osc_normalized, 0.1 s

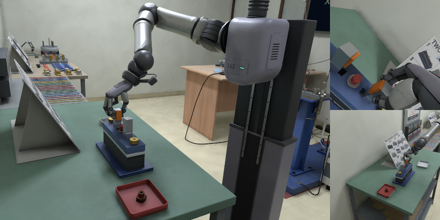R 473 -199 139, 2 3 -100, 98 -19 1, 16, tips 11 23 104, 21 51 106, 4 52 105, -8 36 47. Base. Camera 886 547 436, -61 -73 -31, -78 63 5

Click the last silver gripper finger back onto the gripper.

[0.003, -0.001, 0.000, 0.000, 0.000, 0.000, 0.97, -0.002, -0.008, 0.004, -0.001, 0.009, 0.003, 0.000, 0.000, 0.000, 0.000, 0.000, 0.000, 0.000, 0.000, 0.000]
